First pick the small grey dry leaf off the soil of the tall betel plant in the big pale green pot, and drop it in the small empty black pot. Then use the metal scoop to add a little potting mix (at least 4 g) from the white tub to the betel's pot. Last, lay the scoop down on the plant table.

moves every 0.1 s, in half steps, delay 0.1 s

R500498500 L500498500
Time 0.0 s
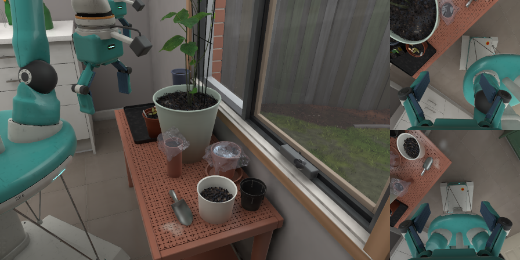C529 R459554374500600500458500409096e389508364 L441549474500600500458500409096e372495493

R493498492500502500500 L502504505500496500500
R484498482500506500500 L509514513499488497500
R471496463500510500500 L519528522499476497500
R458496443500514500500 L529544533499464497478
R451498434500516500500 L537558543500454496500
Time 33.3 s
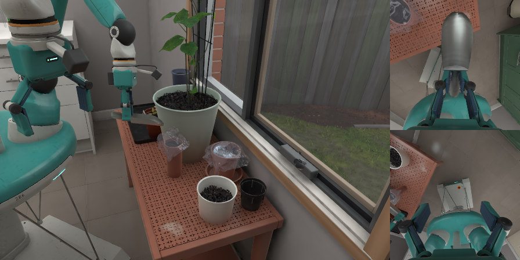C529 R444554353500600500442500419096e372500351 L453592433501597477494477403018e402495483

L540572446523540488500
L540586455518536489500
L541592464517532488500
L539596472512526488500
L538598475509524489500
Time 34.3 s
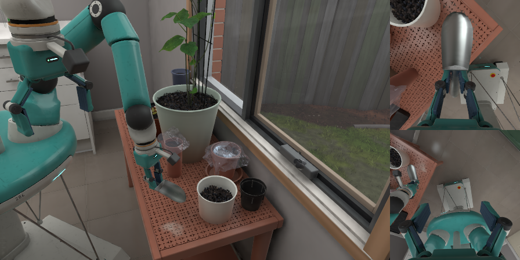C529 R444554353500600500442500419096e372500351 L475641413515599504442512419018e444522448

L523590488506512492500
L513582495502508495500
L504570502501502498500
L500550504
L500532504500500500523
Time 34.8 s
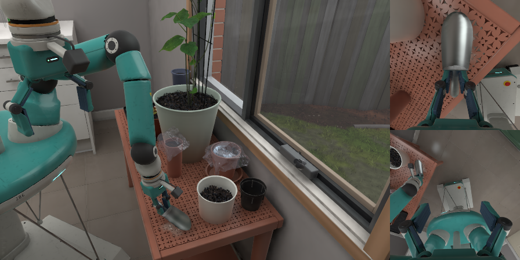C529 R444554353500600500442500419096e372500351 L479664410519598507436518425018e453543439

L499514502
hold
hold
hold
hold
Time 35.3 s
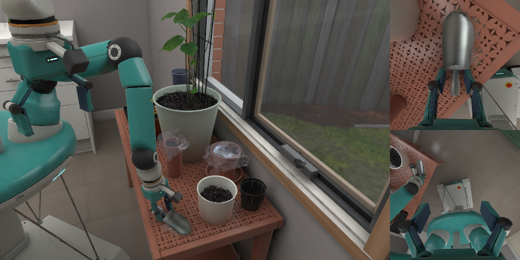C529 R444554353500600500442500419096e372500351 L479667411519598507436518425041e454547438

hold
hold
L497482503
L496462505
L493442506
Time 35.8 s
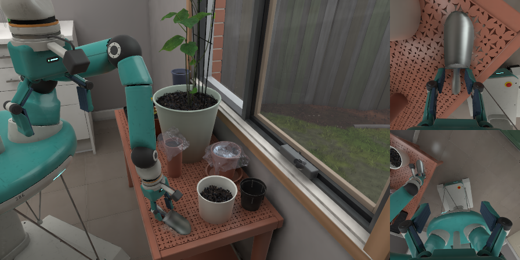C529 R444554353500600500442500419096e372500351 L479665411519598507436517425041e454546438

L490428507500500500503
L490420507
L491422509
L492438507
L494458504
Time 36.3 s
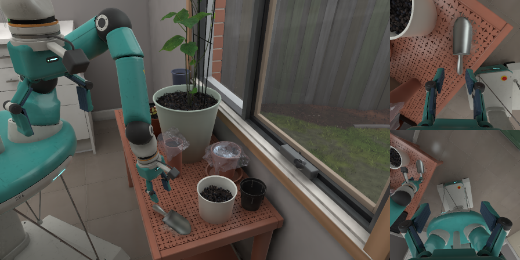C529 R444554353500600500442500419096e372500351 L477646413519598506436518425044e448530443

L497480501
hold
hold
hold
hold
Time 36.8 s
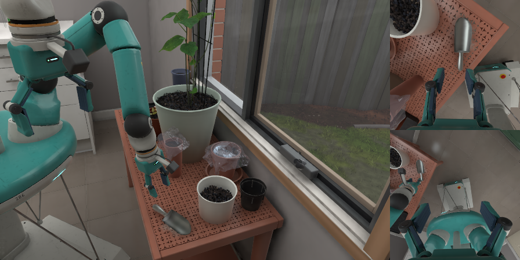C529 R444554353500600500442500419096e372500351 L476643413519598507436517425044e446526444

hold
hold
hold
hold
L499496502
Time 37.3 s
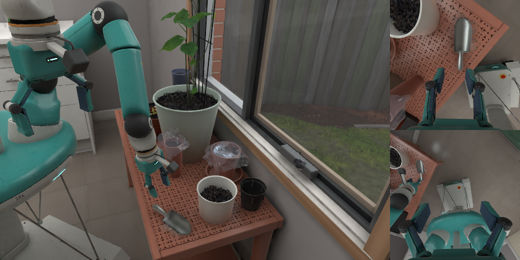C529 R444554353500600500442500419096e372500351 L476643413519598507436517425044e446526444

hold
hold
hold
hold
hold
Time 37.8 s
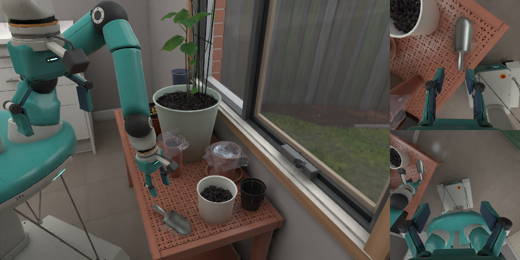C529 R444554353500600500442500419096e372500351 L476643413519598507436517425044e446526445

hold
hold
hold
hold
hold
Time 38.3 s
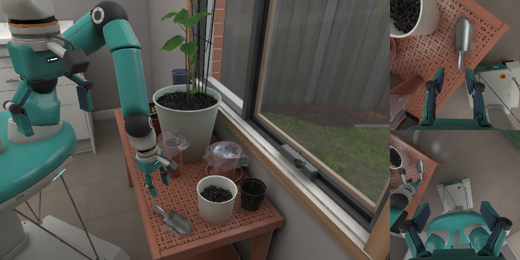C529 R444554353500600500442500419096e372500351 L476643413519598507436517425044e446526445

done
